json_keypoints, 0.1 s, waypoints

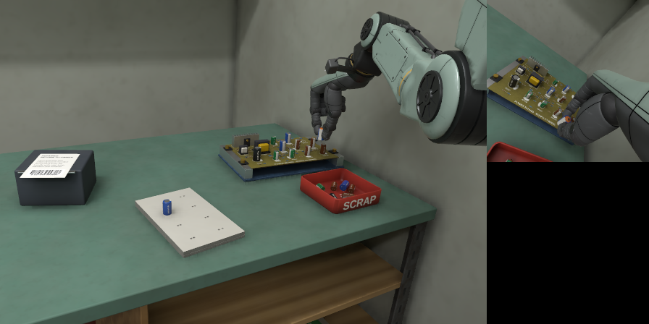R 627 -154 895, 5 -1 -100, 100 -1 5, 2, tips 19 41 149, 21 71 150, 8 54 76, -13 50 68. Camera -141 365 1177, 85 -36 -38, -37 -93 5
{"arm": {"points": [620.7, -152.8, 1015.1, 616.1, -153.4, 894.7, 637.9, -153.6, 895.8], "thumb": [19.2, 41.2, 148.6], "index": [21.3, 70.8, 150.4], "middle": [8.4, 53.5, 76.3], "ring": [-13.3, 50.1, 68.4]}}

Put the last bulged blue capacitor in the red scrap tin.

{"arm": {"points": [596.1, -147.9, 1013.3, 590.7, -147.9, 893.0, 610.7, -146.2, 893.8], "thumb": [20.4, 53.8, 145.3], "index": [23.3, 57.8, 146.2], "middle": [8.4, 53.6, 75.9], "ring": [-13.2, 50.3, 67.9]}}
